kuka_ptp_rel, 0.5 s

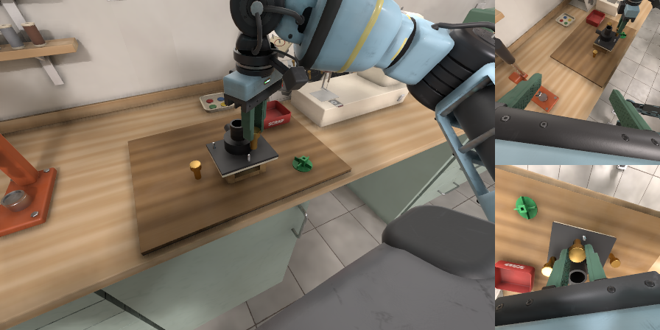R joints 128 44 -82 102 -79 103 -146, 498 -221 1053, 1 0 -100, -42 91 -1, 25. L joints 116 50 -32 99 -74 98 -14, 484 241 1274, 37 -65 -67, -92 -36 -16, 110. Torso joints 400. Base. Head -29 45. Camera 188 -38 1307, 63 -34 -70, -48 -88 0

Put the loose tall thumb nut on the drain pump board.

R: PTP_REL {A1 -3.19, A2 7.95, A3 -0.91, A4 -6.24, A5 -4.44, A6 -1.07, A7 6.16}
R: GRIP(20.1)
L: PTP_REL {A1 -0.09, A2 0.12, A3 0.08, A4 -0.03, A5 0.07, A6 0.00, A7 -0.12}
